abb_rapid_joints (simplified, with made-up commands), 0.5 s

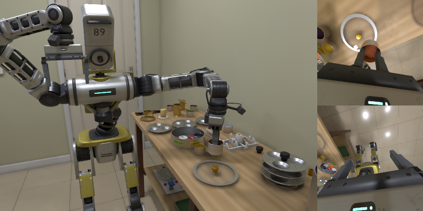R joints 153 33 -109 98 -37 101 -118, 318 -126 432, 0 0 -100, 0 -100 0, 110. L joints 111 66 -108 93 -82 90 -105, 450 383 178, 0 0 -100, 76 -65 0, 29. Torso joints 386. Base. Camera 1114 -78 557, -91 31 -28, 33 94 -2
T_ROB_R: MoveAbsJ [152.9,32.5,-109.1,98.0,-36.8,101.3,-118.2], v10, fine, tool0;
T_ROB_R: g_MoveTo 110.0;
T_ROB_L: MoveAbsJ [110.9,66.4,-108.5,93.0,-81.9,90.2,-105.0], v10, fine, tool0;
T_ROB_L: g_MoveTo 29.5;
Set_torso [385.8];
Set_base [0.0,0.0,0.0];

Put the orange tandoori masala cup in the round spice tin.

T_ROB_L: g_MoveTo 33.6;
Set_base [-148.6,-0.2,0.1];
